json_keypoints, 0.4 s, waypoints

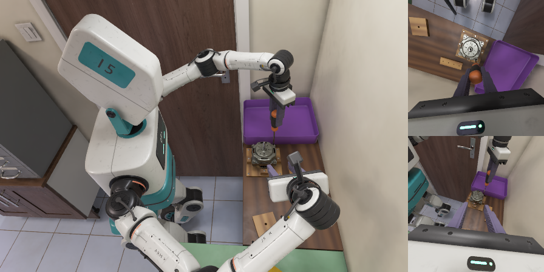R 505 -183 324, -1 77 -64, 100 0 0, 50. L 569 90 230, 1 0 -100, -32 95 0, 29. Base. Camera 347 -581 970, -6 66 -75, 99 -8 -15
{"right": {"points": [505.3, -275.8, 399.9, 469.7, -183.3, 323.8, 539.5, -182.9, 323.5]}, "left": {"points": [567.9, 89.4, 350.2, 560.7, 113.1, 230.2, 576.3, 66.2, 230.2]}, "base": [0.0, 0.0, 0.000]}

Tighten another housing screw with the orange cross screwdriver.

{"right": {"points": [505.9, -276.1, 399.3, 470.2, -183.5, 323.3, 540.0, -183.2, 323.0]}, "left": {"points": [568.4, 89.0, 355.8, 563.8, 98.3, 235.8, 572.8, 80.2, 235.7]}, "base": [-0.2, 0.0, 0.000]}
